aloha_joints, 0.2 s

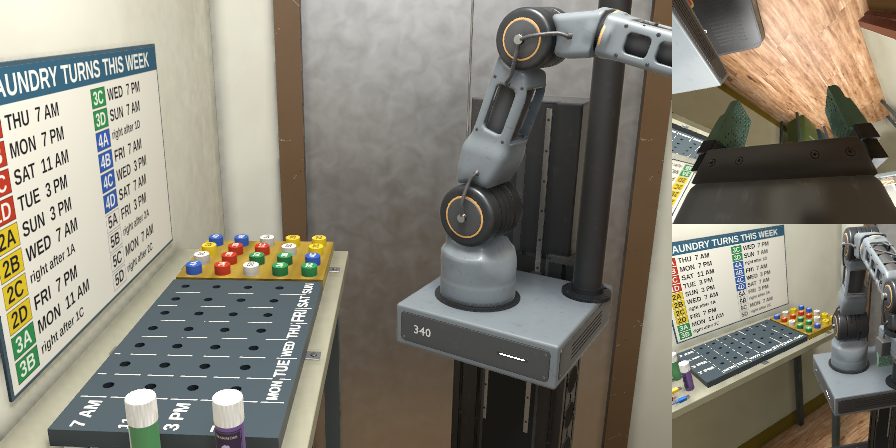R joints -83 9 96 0 75 83, 110 416 261, 0 0 -100, 0 100 0, 94. Torso joints 540. Base. Camera 1169 496 540, -77 -57 -29, -59 80 -2
[-1.453, 0.155, 1.670, 0.001, 1.317, 1.453, 1.00, 0.540, 0.000, 0.000, 0.000]

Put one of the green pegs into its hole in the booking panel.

[-1.453, 0.155, 1.670, 0.000, 1.316, 1.452, 1.00, 0.540, 0.003, 0.000, -0.002]
